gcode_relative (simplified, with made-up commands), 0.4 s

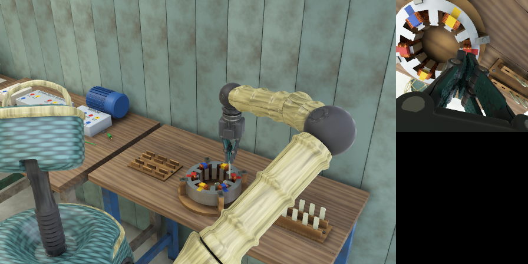R 753 -262 168, 0 -1 -100, -11 -99 1, 1. Camera -534 -434 1007, 85 19 -50, 21 -98 -1

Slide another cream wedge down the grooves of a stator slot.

G91 G1 X-0.2 Y1.3 Z-16.6 A0.0 B0.0 C0.0 S0.0
